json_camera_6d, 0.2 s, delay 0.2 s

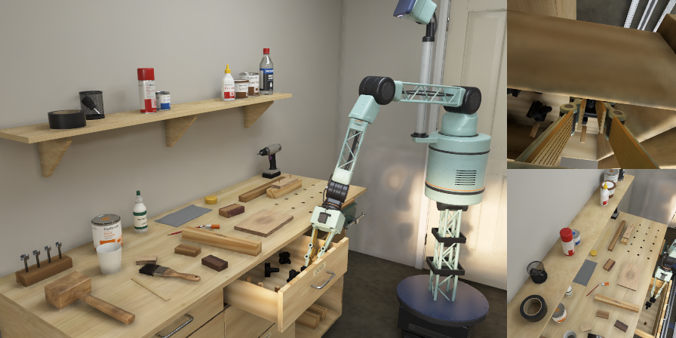R 243 395 1828, -37 88 -30, 81 15 -56, 21. Base. Camera 1646, -1 -96 -26
{"arm": {"position": [0.243, 0.395, 1.828], "rotation": [0.450, 0.452, 0.770, 0.814, 0.146, -0.562], "gripper": 0.021}, "base": [0.000, 0.000, 0.000]}

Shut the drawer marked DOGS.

{"arm": {"position": [0.244, 0.391, 1.828], "rotation": [0.451, 0.453, 0.769, 0.814, 0.147, -0.563], "gripper": 0.034}, "base": [0.000, 0.000, 0.000]}
